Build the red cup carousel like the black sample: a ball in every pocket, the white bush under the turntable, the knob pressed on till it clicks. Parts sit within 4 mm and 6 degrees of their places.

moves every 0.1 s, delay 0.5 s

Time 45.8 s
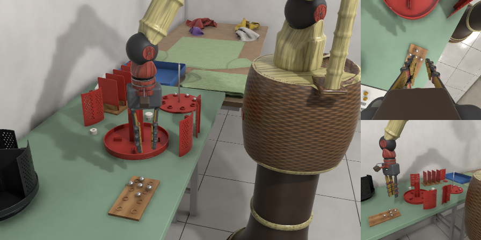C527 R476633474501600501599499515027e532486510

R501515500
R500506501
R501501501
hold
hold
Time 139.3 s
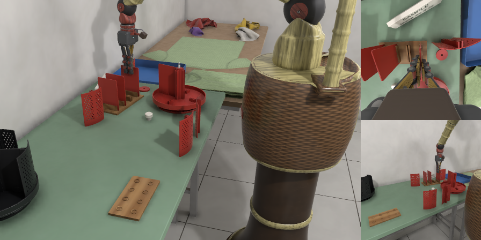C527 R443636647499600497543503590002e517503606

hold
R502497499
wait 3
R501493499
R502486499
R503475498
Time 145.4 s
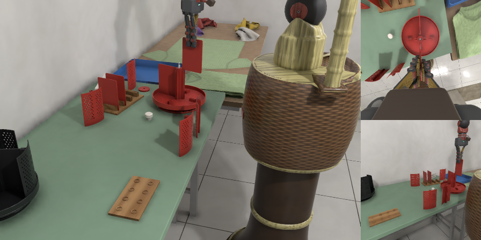C527 R513596619500600500553500585002e570450578

R501541499e472521520
R501534499e476519517
R501524499e483515512
R502517498e488512508
R502507498e493507504
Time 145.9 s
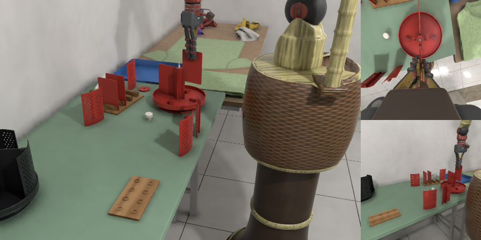C527 R513613619501600499553500585002e560458585

Re496503502
hold
hold
hold
R501506500
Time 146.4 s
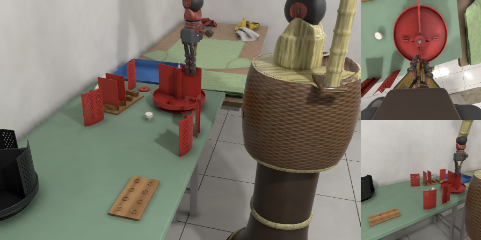C527 R513626619501600500553500585002e553464591

R501512499
R501512499
R500505499
hold
hold
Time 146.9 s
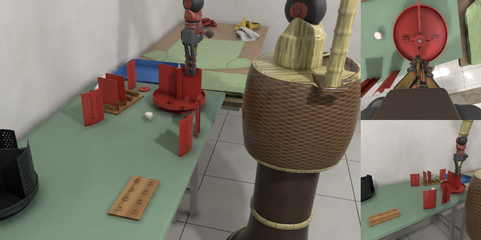C527 R513626619500600500553500585002e552465591

hold
hold
hold
R501498499500500500510
hold
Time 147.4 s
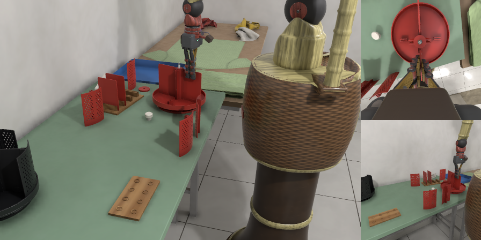C527 R513630619500600500553500585002e550467592

hold
hold
hold
hold
R501496499
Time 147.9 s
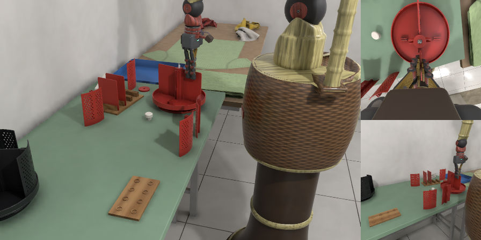C527 R513630619501600500553500585005e550467593

R501491499
R501482499500500500504
R501472499
R493470495
R479477488501499500500
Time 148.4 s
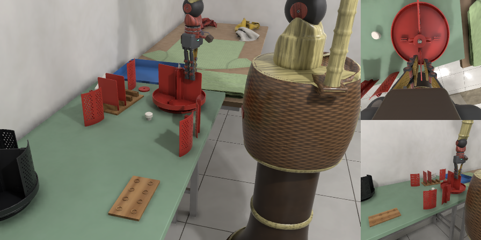C527 R513630619501600500553500585016e551467592

R463488485501498500500
R450496490
R445501497500498500500
R444502502500497500500
R446501504500497500500
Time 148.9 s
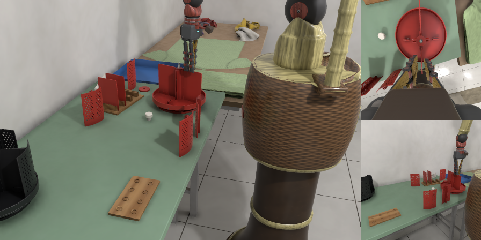C527 R508619616500600501553499585020e555461587

R447500504500498501500
R446500505500498501500
R446501505500498501500
R445502506501497501500
R445502505501497501500
